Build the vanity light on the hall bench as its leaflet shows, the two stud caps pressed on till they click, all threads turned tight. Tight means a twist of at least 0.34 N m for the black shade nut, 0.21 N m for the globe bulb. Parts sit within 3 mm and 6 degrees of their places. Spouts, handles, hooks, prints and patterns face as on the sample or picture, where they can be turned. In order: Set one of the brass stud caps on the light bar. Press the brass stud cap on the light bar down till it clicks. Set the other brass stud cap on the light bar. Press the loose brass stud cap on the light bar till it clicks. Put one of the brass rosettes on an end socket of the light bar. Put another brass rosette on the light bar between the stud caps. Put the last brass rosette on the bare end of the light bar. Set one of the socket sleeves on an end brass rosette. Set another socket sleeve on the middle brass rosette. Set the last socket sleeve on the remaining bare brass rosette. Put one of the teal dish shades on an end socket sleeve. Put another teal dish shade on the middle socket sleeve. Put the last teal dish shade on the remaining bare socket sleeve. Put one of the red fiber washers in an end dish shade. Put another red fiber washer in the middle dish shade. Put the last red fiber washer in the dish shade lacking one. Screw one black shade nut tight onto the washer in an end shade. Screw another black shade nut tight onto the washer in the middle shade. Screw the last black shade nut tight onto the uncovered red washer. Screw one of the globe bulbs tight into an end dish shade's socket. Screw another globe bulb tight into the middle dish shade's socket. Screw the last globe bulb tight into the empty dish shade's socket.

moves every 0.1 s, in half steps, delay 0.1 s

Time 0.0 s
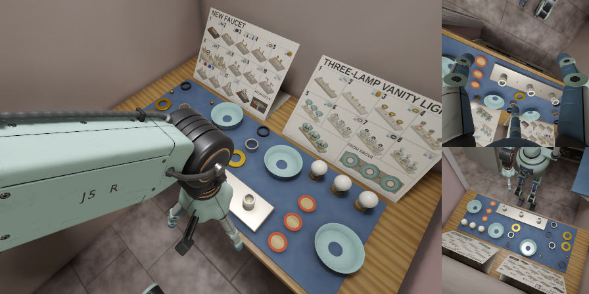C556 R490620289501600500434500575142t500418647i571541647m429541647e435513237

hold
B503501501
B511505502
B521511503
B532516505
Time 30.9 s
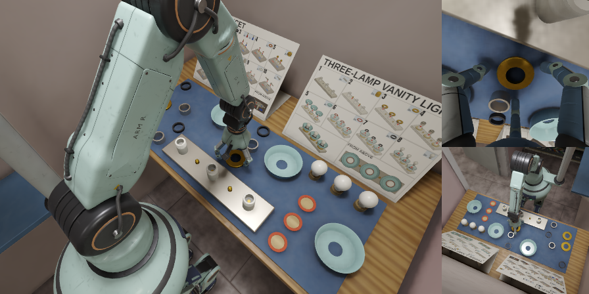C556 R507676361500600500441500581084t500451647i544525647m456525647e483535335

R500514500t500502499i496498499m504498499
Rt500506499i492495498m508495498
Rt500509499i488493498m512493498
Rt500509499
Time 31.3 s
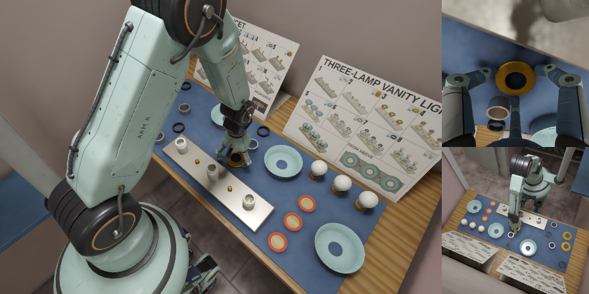C556 R507679361500600500441500581070t500458646i538522646m462522646e484536336

Rm511494498
Ri489494498
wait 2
R500486500t500510498i487493497m513493497
R500464498m514493497
R501436490
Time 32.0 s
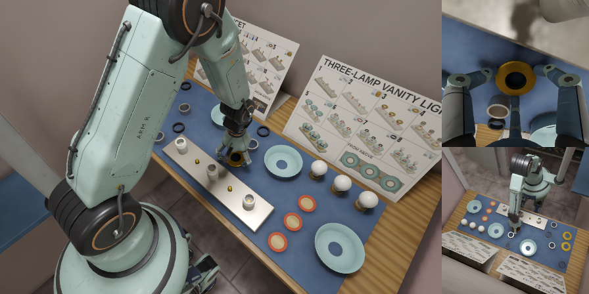C556 R507675361500600500441500581070t500458646i538521646m462521646e482534334

R503418476
R507422450
R514436429
R517456413m513493497
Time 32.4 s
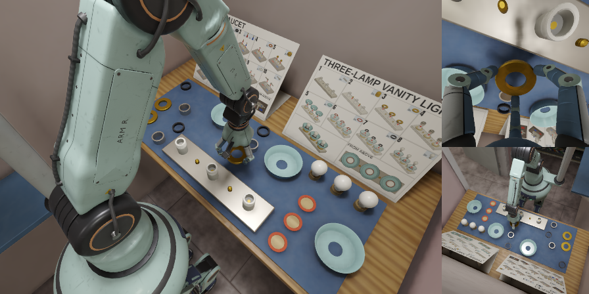C556 R508659351500600500441500581070t500458646i538521646m462522646e475522321

R517470405
R515478401
R515484401
R517492401
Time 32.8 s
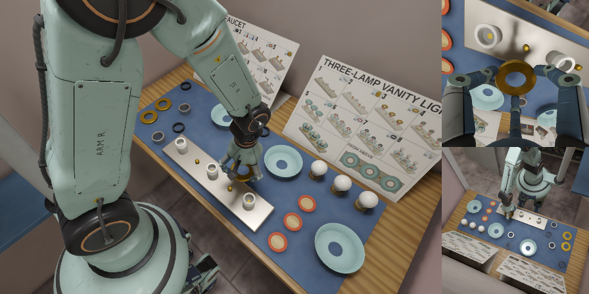C556 R512654330500600501441499581070t500458646i538521646m462521646e472517309

R517500405
R512512433
R506520464
R503516486
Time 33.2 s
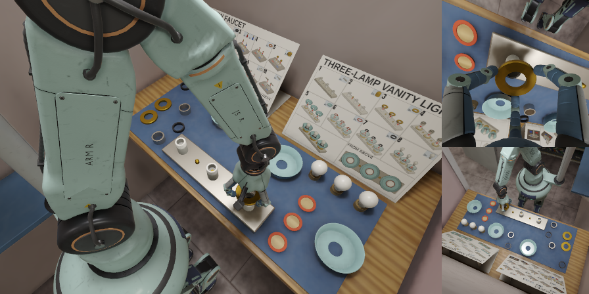C556 R514656315500600500441500581070t500458646i538521646m462521646e474517304

hold
hold
hold
hold
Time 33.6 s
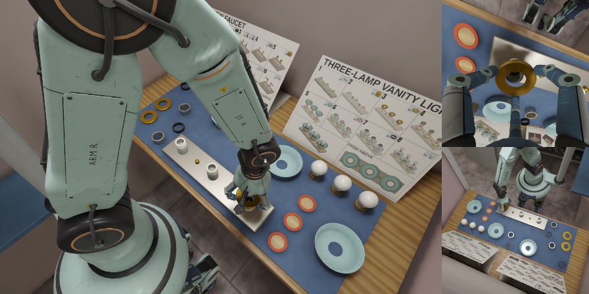C556 R514657314500600500441500581070t500458646i538521646m462521646e475517304

R502504498
R504510494
R502514496
R500518498
R500532500
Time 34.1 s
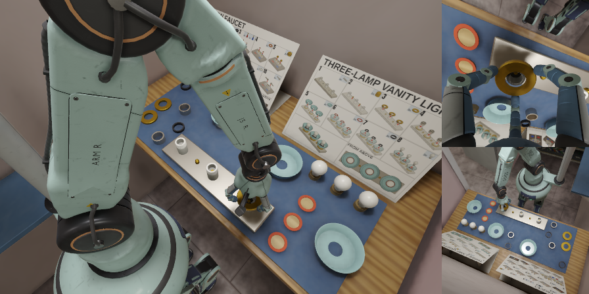C556 R515659314500600500441500581070t500458646i538521646m462521646e478519305

R500546500t500509498m512494498
R500552500
R500552500
R500536500
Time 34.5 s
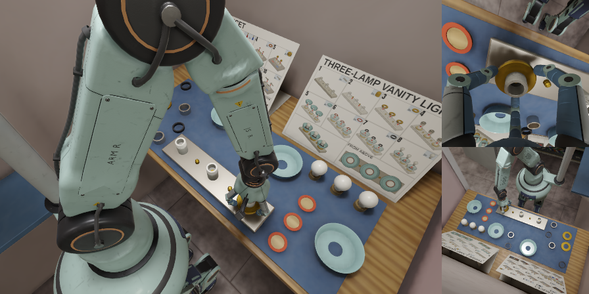C556 R515669314500600500441500581070t500458646i538521646m462522646e488525309

R500516500
hold
hold
hold
